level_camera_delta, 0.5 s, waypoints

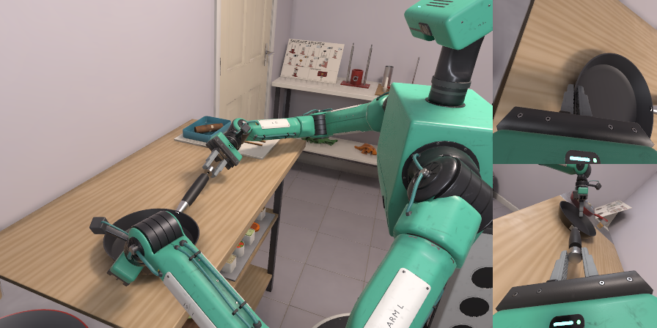R -83 511 978, -37 25 -89, -66 -75 7, 26. L -239 558 609, -49 74 46, 36 -30 88, 6. Base. Camera 588, 2 45 89, 100 -5 0

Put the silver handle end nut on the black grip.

R498501496499500500474 L500500500500500499494 B500500500
